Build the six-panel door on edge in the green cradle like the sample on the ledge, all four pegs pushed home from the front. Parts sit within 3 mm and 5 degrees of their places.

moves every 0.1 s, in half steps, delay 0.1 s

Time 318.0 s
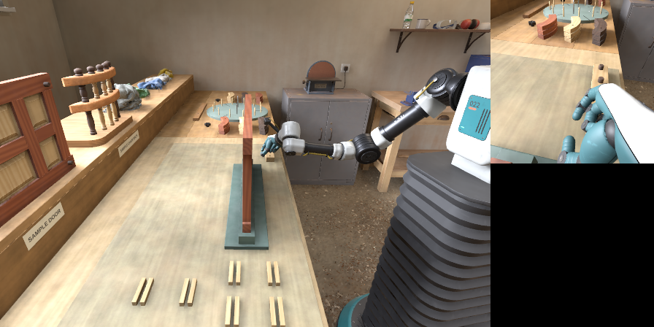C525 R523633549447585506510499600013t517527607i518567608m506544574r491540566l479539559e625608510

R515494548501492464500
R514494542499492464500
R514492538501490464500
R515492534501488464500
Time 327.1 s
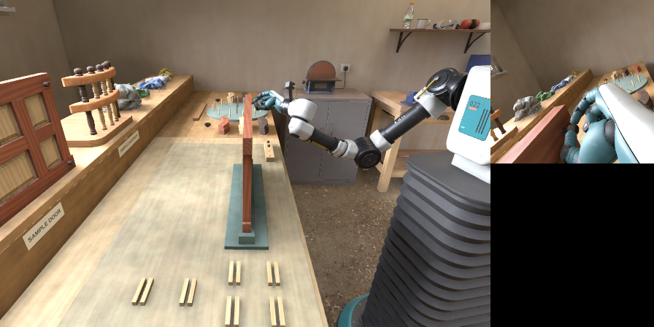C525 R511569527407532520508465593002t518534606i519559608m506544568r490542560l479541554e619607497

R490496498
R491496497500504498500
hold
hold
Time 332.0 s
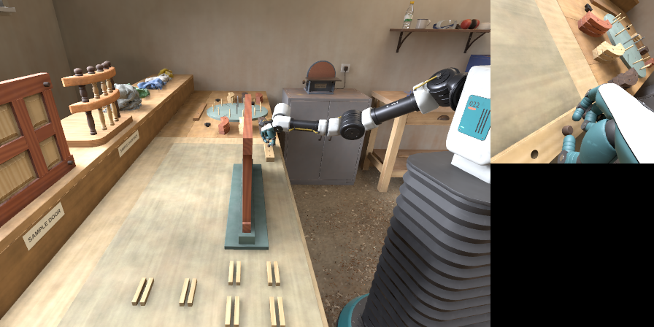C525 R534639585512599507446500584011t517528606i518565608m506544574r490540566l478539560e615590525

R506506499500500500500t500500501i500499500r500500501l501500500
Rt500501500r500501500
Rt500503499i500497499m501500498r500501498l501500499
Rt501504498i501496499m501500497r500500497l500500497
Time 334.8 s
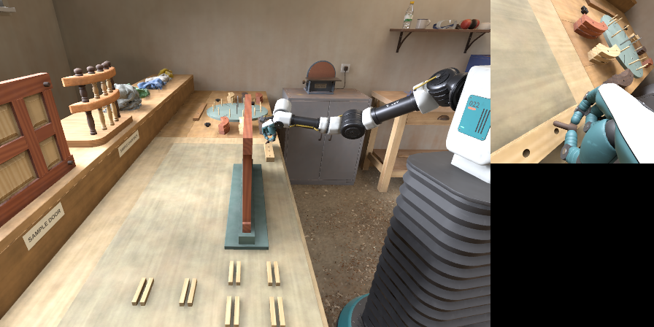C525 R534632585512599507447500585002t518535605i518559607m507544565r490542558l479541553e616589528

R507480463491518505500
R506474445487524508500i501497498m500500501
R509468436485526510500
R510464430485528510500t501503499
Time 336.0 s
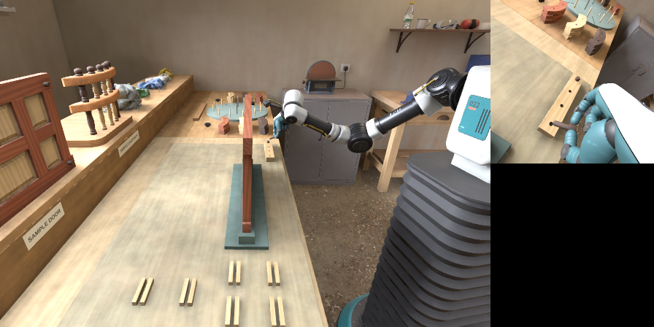C525 R538613547483599497493502600001t518535606i518558608m507544564r490543557l478541552e620602517

R514466447512514514500
R508480473
R505490491
R502496500500500500500t500503498i500497498m500500501
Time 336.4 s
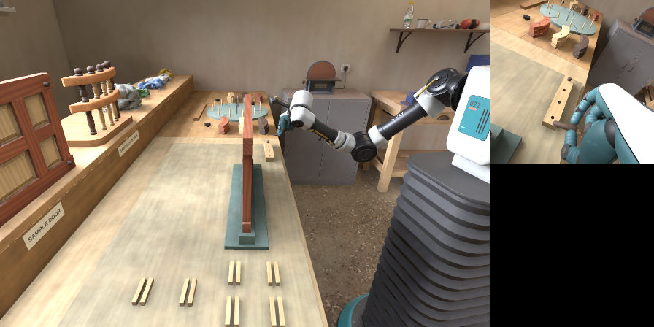C525 R540607537473596507503494600002t518535606i518558608m507545563r490543557l478542551e620606507

Rt500502499i500498499m500499502r500499501l501499502
Rm500499504r500499502
Rr500499503l501499503 B499500505
Rm500500503 B497501515
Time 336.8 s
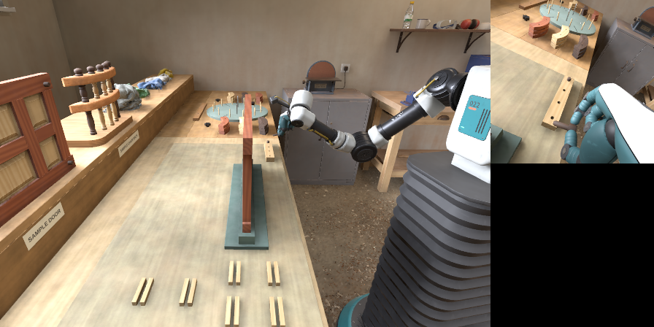C525 R540607537473596507503494600002t518535606i518559608m507544565r490542558l479541552e620606507

R504496497 B495503530
B492504544
B490504556
B488504565
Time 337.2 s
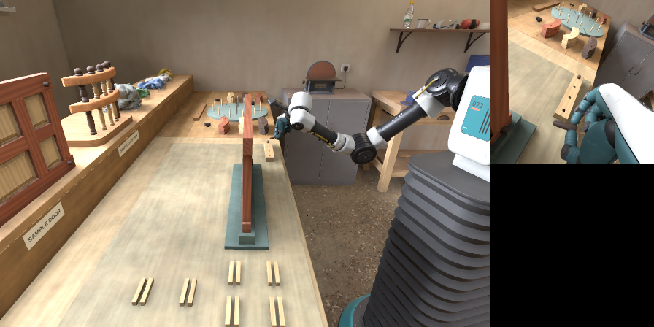C525 R536607526473596505495494600002t518535606i518559608m507544568r490542560l479540554e618606501

B487505571
B486506575
Rt501503499i501497498 B486505576
B487505575
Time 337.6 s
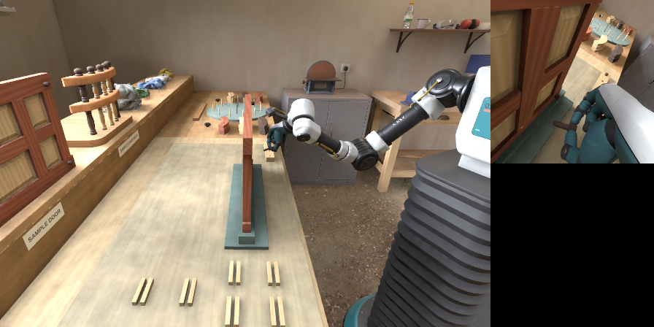C525 R528607493473596499475494597002t518535606i518559608m507544568r490542560l479540554e613606486

Rm500500499 B488505570
B489505562
Rl500500499 B491504550
B493503538
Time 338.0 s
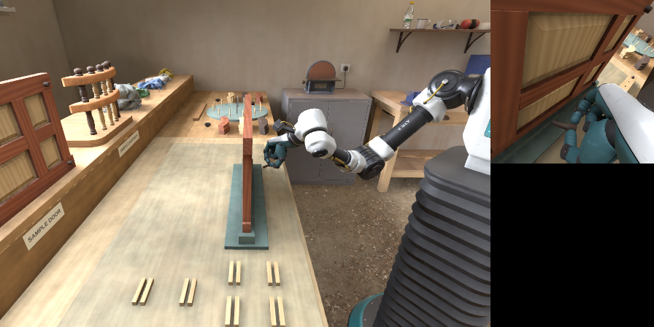C525 R526607457473596493454494589002t518535606i519559608m507544567r490542560l479540554e611606467

B495502525
hold
hold
hold
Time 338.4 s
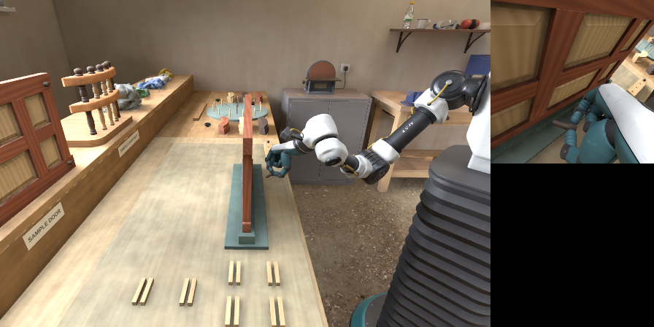C525 R528607447474596492449494586001t518535606i519559608m507544567r490542560l479540553e611606464

hold
hold
hold
R502476484501508508500
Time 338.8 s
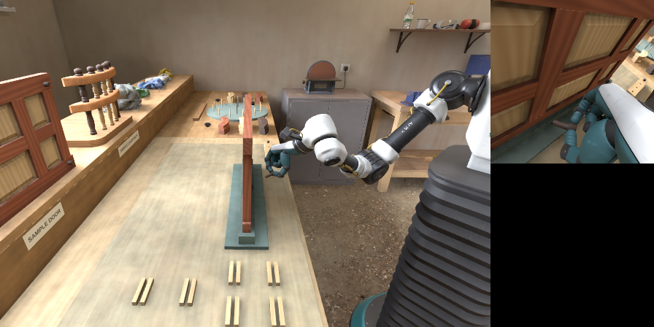C525 R527607447474596491449494586001t518535606i519559608m507544567r490542560l479540553e611606464

R497456464502518516500
R494436446503524522500
R495428440506526523500r500500499
R497424440508528525500
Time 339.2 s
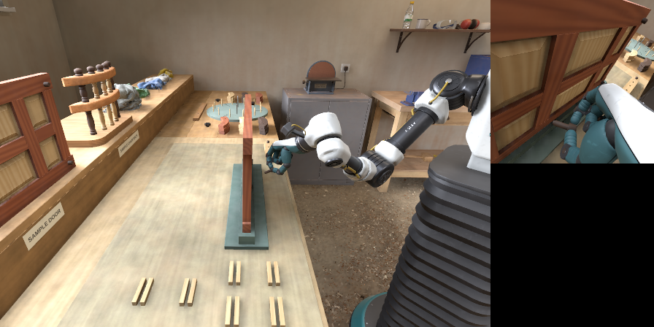C525 R526600441465594496459488590001t518535606i519559608m507544567r490542560l479540553e611603453

R497422442510528527500
R497420442512526527500i500496498m500500499
R497420442514526526500
R498424444514524524500t500504498r499500499l500501499
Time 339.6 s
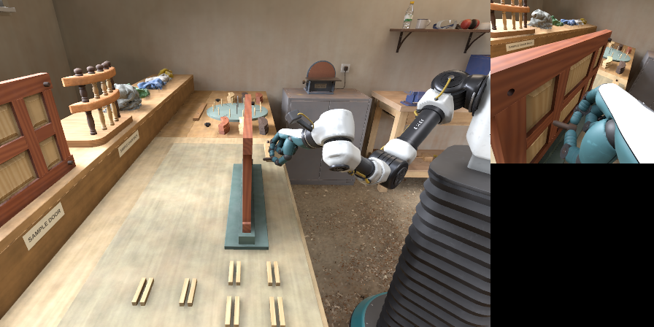C525 R524584429449585511480476595001t518535606i519558608m507544567r490542559l479540553e610593435

R494430448513520522500m500500499
R483452468508512515500r500501499
R474478488503504508500
R480492499t500502499i500498499m500500501l500500501
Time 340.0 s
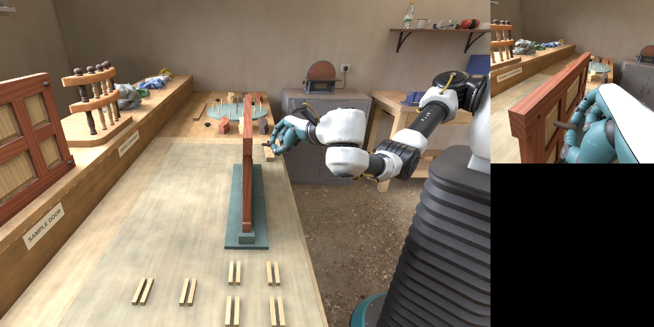C525 R521570419440575526499466594001t518535606i518558608m507544565r490542558l478541552e608578424

R492496501r500499501l501499501
Rm500500502r500499502l501499502
hold
hold
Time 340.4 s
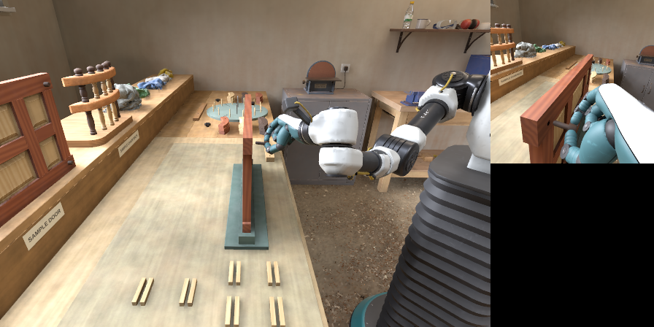C525 R518570419439575526499466594002t518535606i518559608m507544567r490542559l479540554e607577424

hold
R502496500502502500500
R500496498502504498500
R494496499
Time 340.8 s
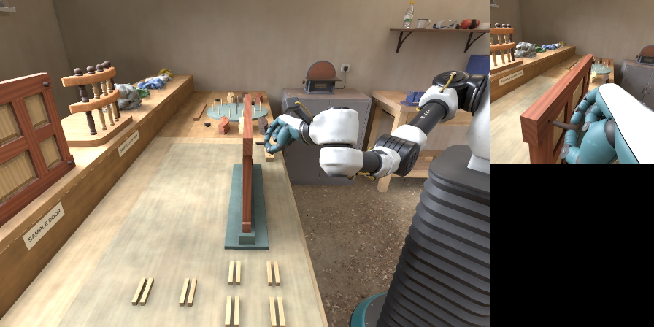C525 R518570419439575527499465594002t518535606i518559608m507544567r490542560l479540554e607575424

R486496500
R482496501
R484494500t500503499i500497499
R490496499
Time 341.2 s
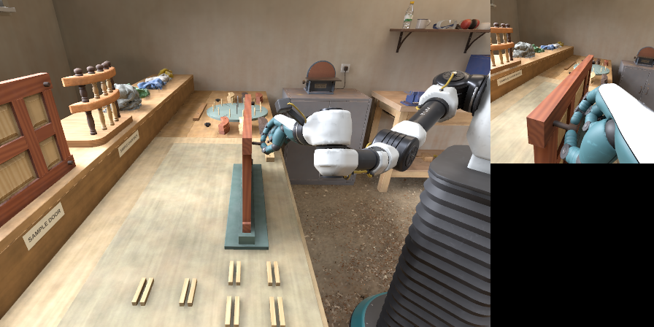C525 R515570419440575528500465594002t518535606i518559608m507544567r490542560l479540554e605571424

hold
Ri501496498m500500499r500500499l500500499
hold
hold
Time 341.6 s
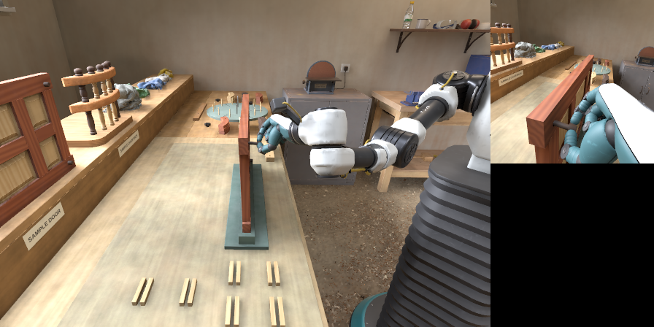C525 R514570419440575528500465594001t518535606i518559608m507544567r490542560l479540554e604570424

R510496501500502500500
R514496500
R518496499500500500500
R518496499500500500500
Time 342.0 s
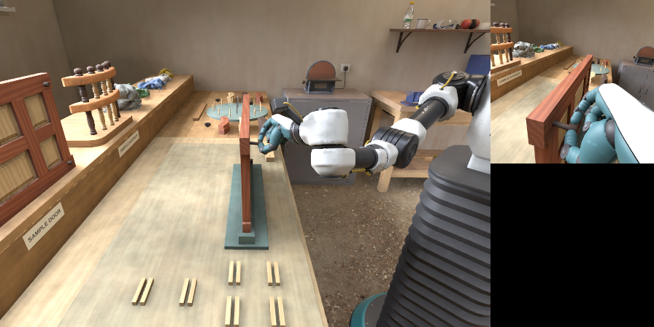C525 R515570419441575528501465594001t518535606i519558608m507544566r490542559l479540553e605572424

R516496500501504494500
R514498500500510488500
R510496499500512484500
R508496499500512486500
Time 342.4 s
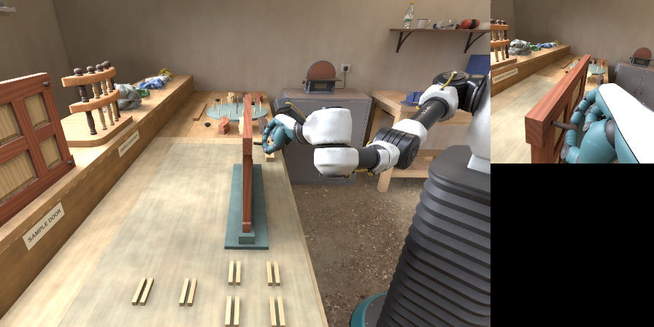C525 R517570419445578530502465594001t518535606i519558608m507544566r490542559l479540553e605570423

R506496501501506492500
R506496501
hold
R504496499500500500500
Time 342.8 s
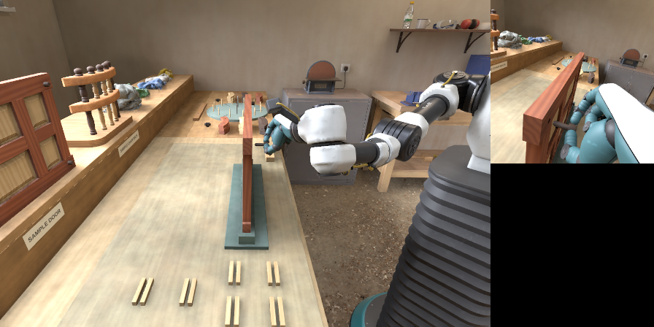C525 R518570419452581533504465593001t518535606i519558608m507544566r490542559l479540553e604565422

hold
hold
R504494501502500498500
R502492502501500494500
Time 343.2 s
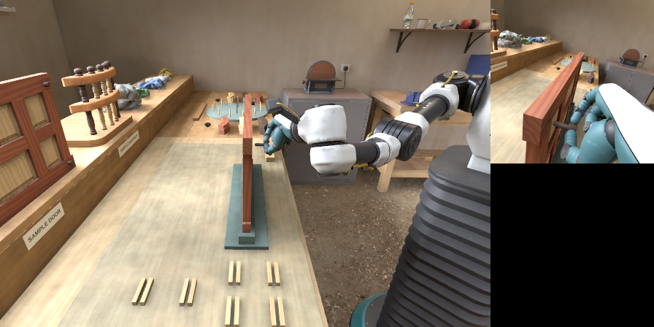C525 R518570419452581533504465593001t518535606i519558608m507544566r490542559l479540553e604564422

R494492501
R488494500
R484496500
R484496500
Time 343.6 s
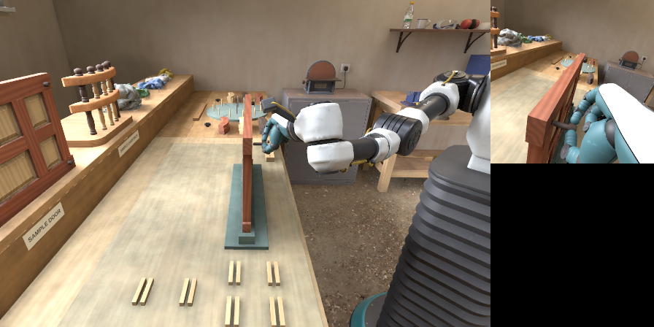C525 R517570419454582533503464593001t518535606i519558608m507544566r490542559l479540553e603560421

R490496501
hold
hold
hold
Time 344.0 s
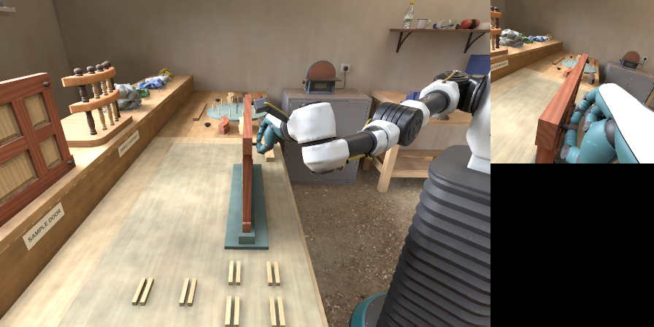C525 R514570419454582533503464593001t518535606i519558608m507544566r490542559l479540553e601554421

R502496500
R494494501
R492494501
R496496503e494442499
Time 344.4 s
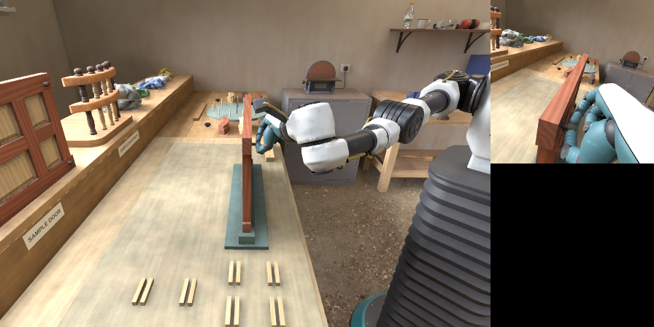C525 R513570419454582533503464593001t518535606i519558608m507544566r490542559l479540553e601551421

R502496502
hold
hold
Rt501503499i500498499
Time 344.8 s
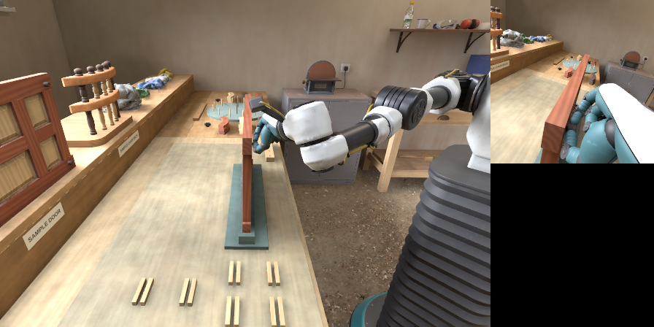C525 R511570419454582533503464593002t518535606i519558608m507544566r490542559l479540553e601543421

Rm500500501r500500501l500500501
hold
Rt500502499
Rt500501500i500499500r500500499l500500499
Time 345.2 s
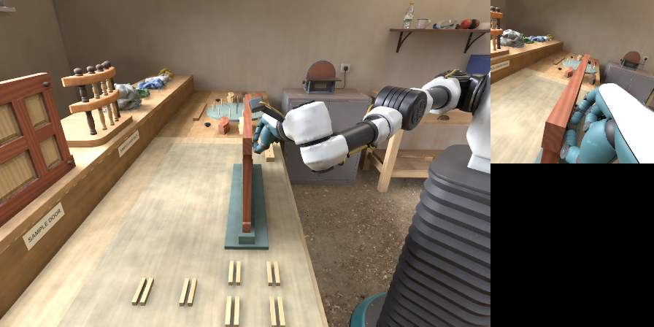C525 R511570419454582533503464593001t518535606i518559608m507544567r490542560l478540554e601543421

Rt500498500i500501500m500500499r500500499
Rt500496502i500503500
Rt500494501i500506499
Rm500500504r500499503l500500502
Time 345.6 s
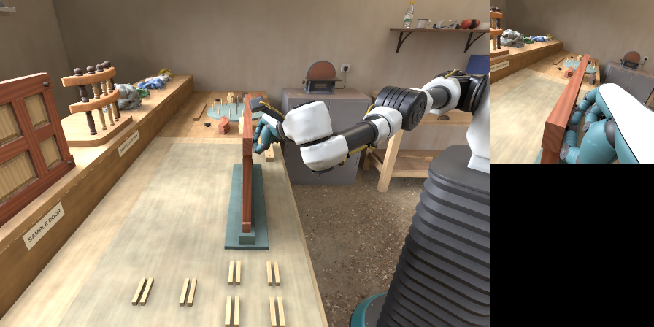C525 R511570419454582533503464593003t518533607i518560608m507544566r490542559l478540553e601543421

Rt500497499i499504500m500500506r500498503
Rr500498504l501498503
Rm499500504r500499503l501498503
R514496500l501499503
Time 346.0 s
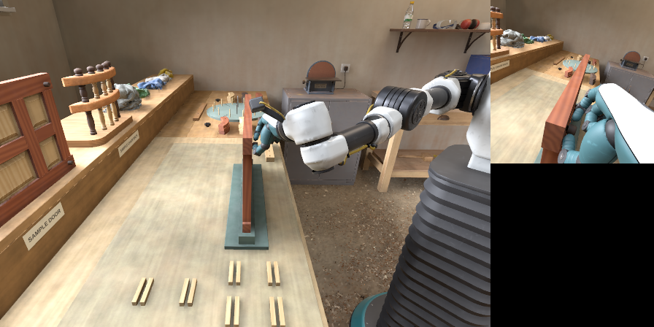C525 R511570419454582533503464593011t518529607i517565608m507544572r491539563l479539556e601543421

R525496502m500500502r500500502
R527498502
R521496505m500500501r500501501l500500501
R514496514r500501501l500500501
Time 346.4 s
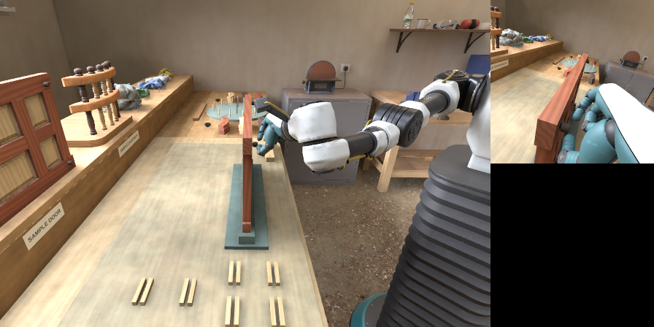C525 R514570419454582533503464593011t518529607i517566608m506544574r491539565l479539558e602556421

R509496523
R506496523
R503496518
R497498509
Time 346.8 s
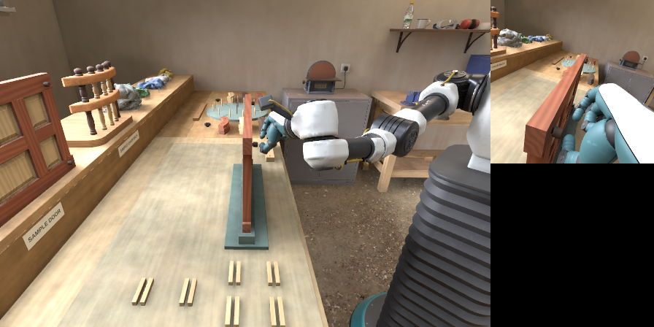C525 R516570423454582533503464593011t518528607i517566608m506543574r491540566l479539559e602563424

R494496501
R494494499
R496496501
hold
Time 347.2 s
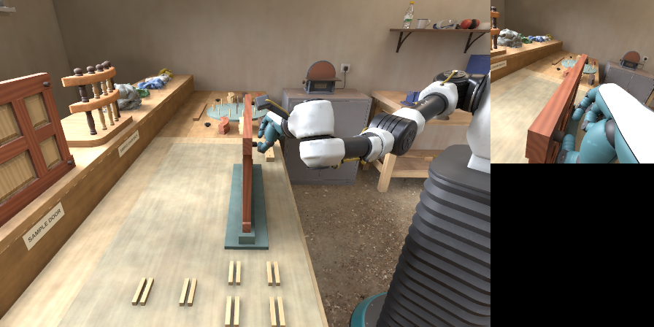C525 R514570423454582533503464593011t518528607i517566608m506543574r491540566l479539559e601560424

hold
hold
hold
hold
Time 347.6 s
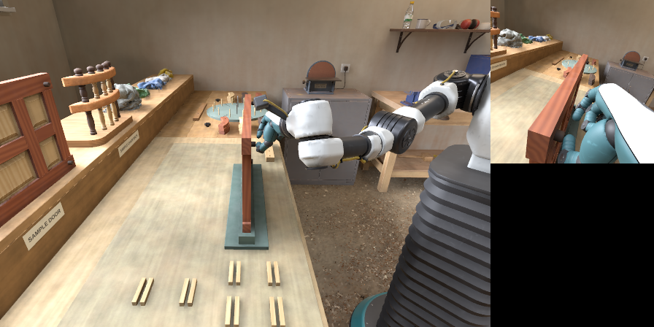C525 R514570424454582533503464593011t518528607i517566608m506543574r491540566l479539559e601560424

R506494499
R510494501t499499500i500501500
R522492515504498497500
R532490536507494491500t500498500
R526486569511490482500t500499500
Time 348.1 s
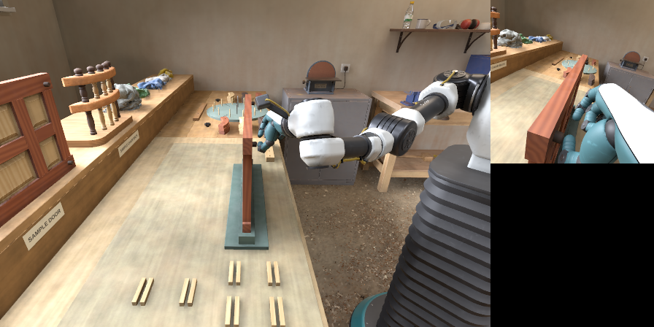C525 R515569424454582534502463593012t517528607i517566608m506543574r491540566l479539559e601563424

R514482597517488477500
R505480613518488473500
R500480611516490471500
R500478611514492472500
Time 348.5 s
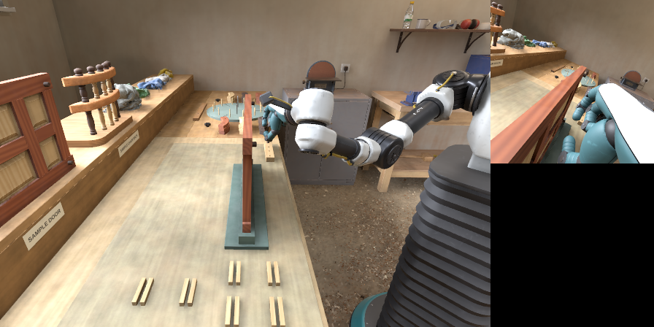C525 R518566445466585539487454588013t517527607i517567608m506544574r491540566l479539559e598577439

R500478611514492472500
R500478611512492474500
R500478611512492474500
R500476611510492474500
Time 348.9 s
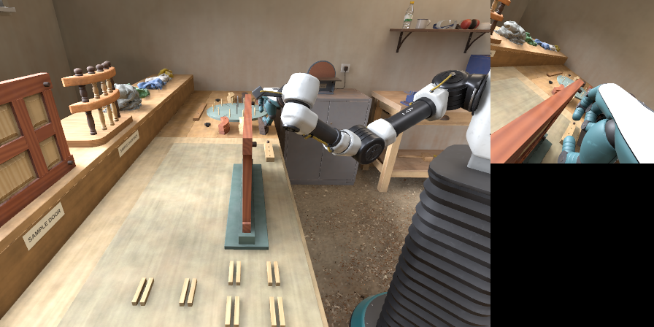C525 R518563469480587546472451582013t517527607i517567608m506544574r491540566l479539559e593580455

R502478611510490474500
R504478611509488476500
R504478611509488476500
R505478598507490479500
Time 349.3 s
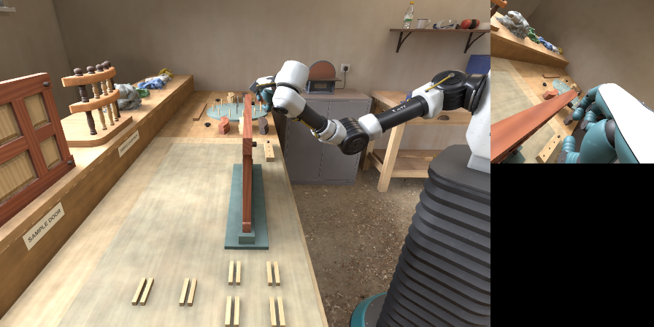C525 R518560489492586550459451577013t517527607i517567608m506544574r491540566l479539559e591579469

R506480580506492483500
R505486546503494491500
R505492518
R504496499
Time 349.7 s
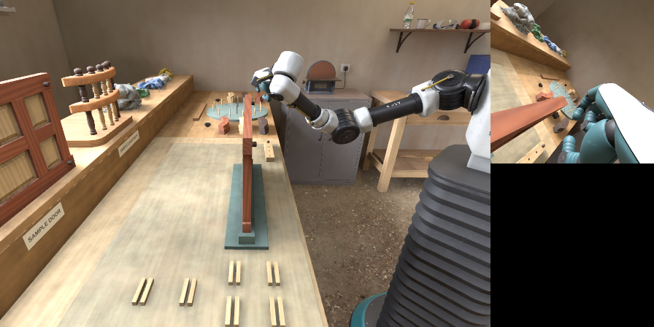C525 R519556506499585553448454572013t517527607i517567608m506544574r491540566l479539559e590577483

hold
hold
hold
B500499499
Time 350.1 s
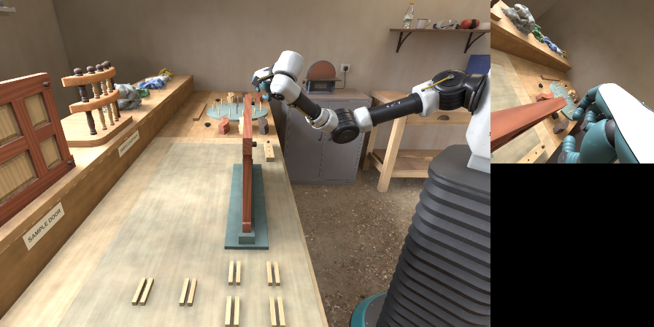C525 R519556506499585553448454572013t517527607i517567608m506544574r491540566l479539559e590577484

B502492489
B505481472
B507469455
R493504509500500498500 B508464447
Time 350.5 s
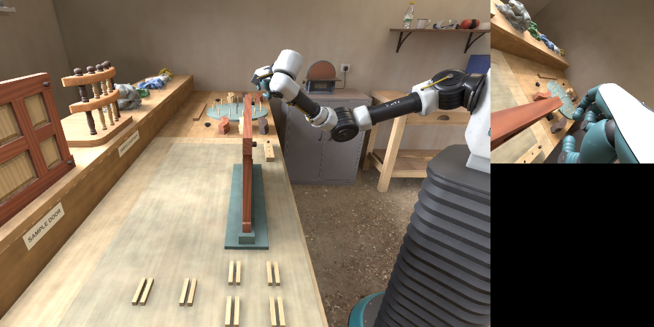C525 R519555514500585553451454574013t517527607i517567608m506544574r491540566l479539559e589577490

B507465450
B506474462
B503487481
hold
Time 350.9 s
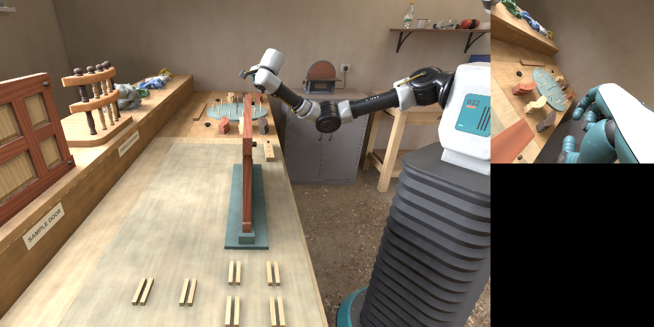C525 R517558549509585552461455580013t517527607i517567608m506544574r491540566l479539559e585577513

hold
hold
hold
hold
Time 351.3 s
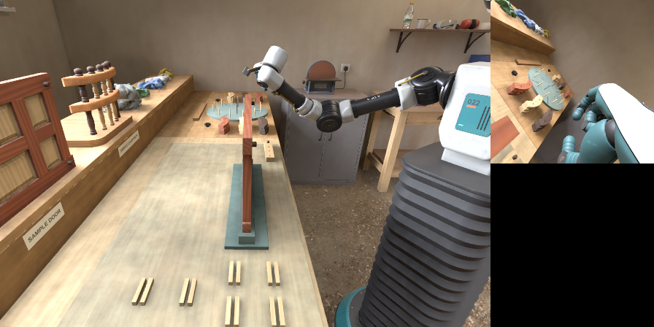C525 R520555547508585553462454580013t517527607i517567608m506544574r491540566l479539559e585577513

hold
hold
hold
hold
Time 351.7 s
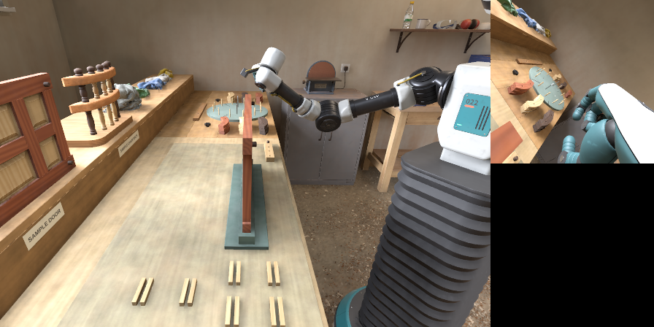C525 R518557549509585552462454580013t517527607i517567608m506544574r491540566l479539559e585577514

hold
R500518524494500503500
R497542551486498504500
R498562571478500503500
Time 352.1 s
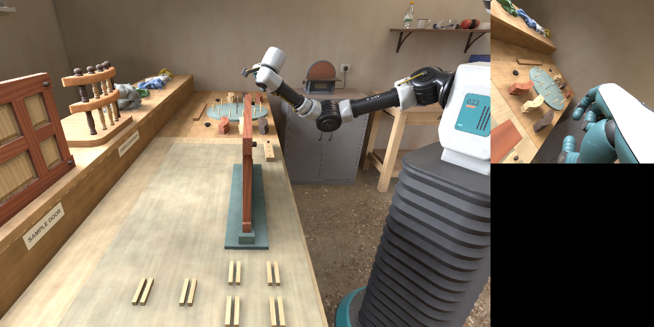C525 R518558550508585551462455581013t517527607i517567608m506544574r491540566l479539559e585577515

R503568576474500502500
R508568570471502498500
R513566563469502495500
R517572558468504489500
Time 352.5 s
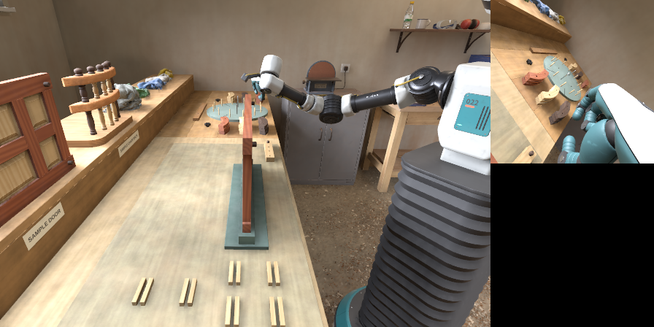C525 R518572565508593536463469587013t517527607i517567608m506544574r491540566l479539559e594574534

R519578560471504484500
R521588558479502481500
R522592553487498482500
R523598549495496481500
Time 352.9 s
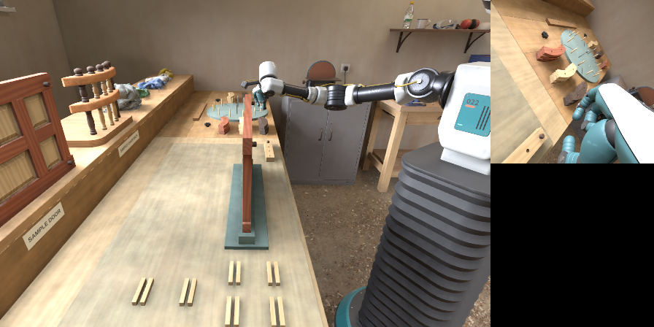C525 R522589577518597518463490592013t517527607i517567608m506544574r491540566l479539559e601566547

R523596545499494482500
R523602543501492482500
R523598545504490483500
R525596543506488485500
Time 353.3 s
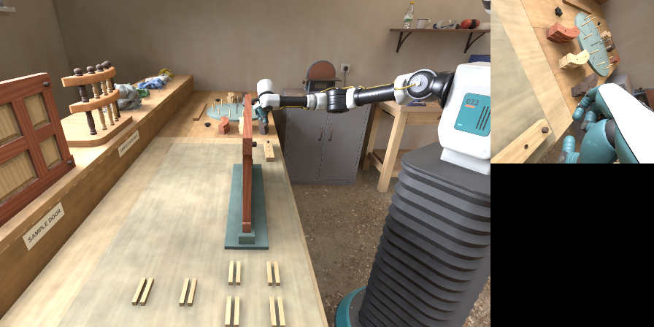C525 R527613588532593517458498591013t517527607i517567608m506544574r491540566l479539559e603574545

R524592541506486485500
R523576531504488487500
R517556520503490491500
R511526508503494495500
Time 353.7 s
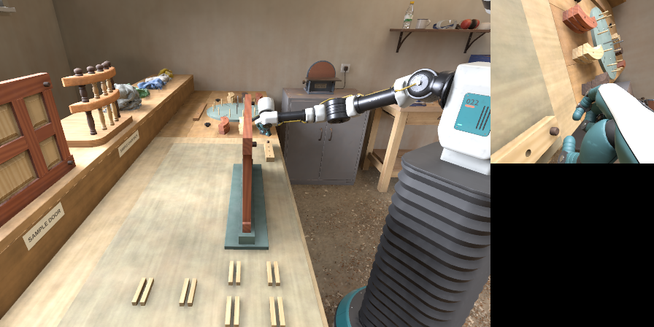C525 R531629596540589521451501587013t517527607i517567608m506544574r491540566l479539559e602580541

hold
hold
hold
hold
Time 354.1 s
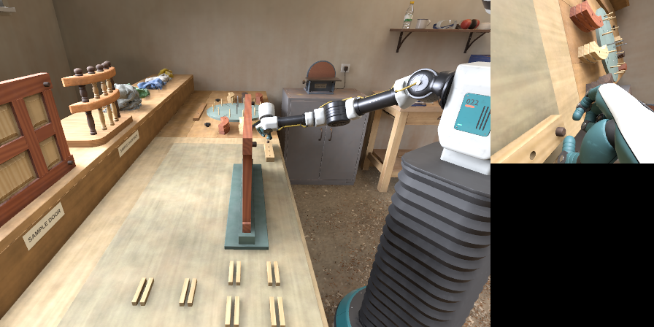C525 R531633598541588524449500586013t517527607i517567608m506544574r491540566l479539559e602581539

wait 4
R512512500500500502500
R521530505501502504500t500502500i500499500
R523536507t500503499i500497499m500500499
R519528505t500503500i500497500m500500501
